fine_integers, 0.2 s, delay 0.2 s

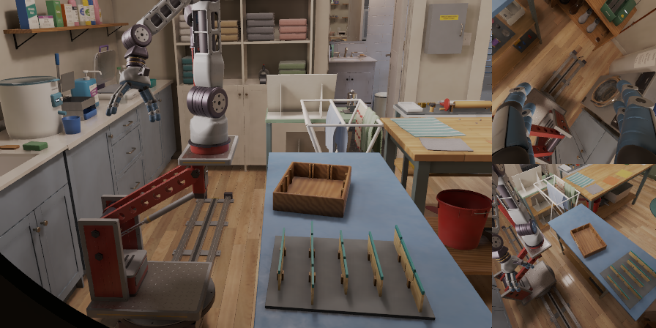R 76 -375 324, 0 -42 -91, -72 -63 29, 126, tips 18 -74 147, 18 74 147, -18 74 147, -18 -74 147. Base. Camera 535 -1688 620, -8 94 -33, 100 7 -2
7578,-37549,32355,25142,-10728,2286,12610,1842,-7383,14668,1842,7363,14674,-1842,7363,14674,-1842,-7364,14674,0,0,0

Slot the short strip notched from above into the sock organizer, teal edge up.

9971,-38984,31586,24953,-10607,2790,11549,1842,-6441,14670,1842,6424,14678,-1842,6424,14678,-1842,-6423,14678,2,-36,0
